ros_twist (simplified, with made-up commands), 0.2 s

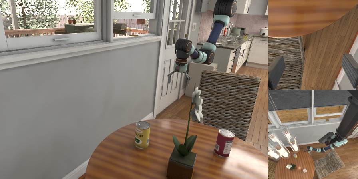R 421 -195 988, 0 0 -100, 0 -100 0, 96. Base. Camera 1560 -73 1383, -88 -31 -37, -35 94 5

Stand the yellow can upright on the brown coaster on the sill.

twist: {linear: {x: 0.000, y: 0.000, z: 0.000}, angular: {x: 0.00, y: 0.00, z: 0.00}}
gripper: {position: 0.096}
cmd_vel: {linear: {x: 0.061, y: -0.232}, angular: {z: 0.24}}
